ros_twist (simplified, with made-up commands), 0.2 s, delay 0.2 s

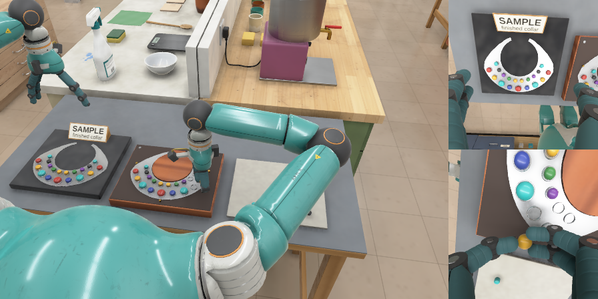R 404 -113 60, 0 0 -100, 93 36 0, 9, tips 0 -14 129, 12 11 130, -12 13 131. L 500 304 231, 0 0 -100, 0 -100 0, 126, tips 0 75 145, 12 -74 147, -12 -74 147. Base. Camera -207 -265 757, 73 11 -67, 15 -99 0

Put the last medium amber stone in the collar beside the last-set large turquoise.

right_twist: {linear: {x: 0.001, y: 0.017, z: -0.021}, angular: {x: 0.02, y: 0.01, z: -0.05}}
right_gripper: {position: 0.007}
right_thumb: {thumb_x: 0.000, thumb_y: 0.000, thumb_z: 0.000}
right_index: {index_x: 0.000, index_y: 0.000, index_z: 0.000}
right_middle: {middle_x: 0.000, middle_y: 0.000, middle_z: 0.000}
left_twist: {linear: {x: 0.000, y: 0.000, z: 0.000}, angular: {x: 0.00, y: 0.00, z: 0.00}}
left_gripper: {position: 0.126}
left_thumb: {thumb_x: 0.000, thumb_y: 0.000, thumb_z: 0.000}
left_index: {index_x: 0.000, index_y: 0.000, index_z: 0.000}
left_middle: {middle_x: 0.000, middle_y: 0.000, middle_z: 0.000}
cmd_vel: {linear: {x: 0.000, y: 0.000}, angular: {z: 0.00}}
